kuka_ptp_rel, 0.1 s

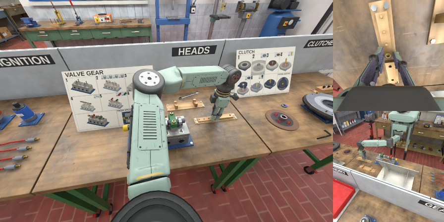R joints -3 105 99 84 74 83 21, 677 -361 34, -1 0 -100, 99 -17 -1, 25. Torso joints 610. Base. Head -10 44. Camera 237 -14 544, 71 -12 -69, -17 -98 0

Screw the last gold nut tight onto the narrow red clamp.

GRIP(0.2)
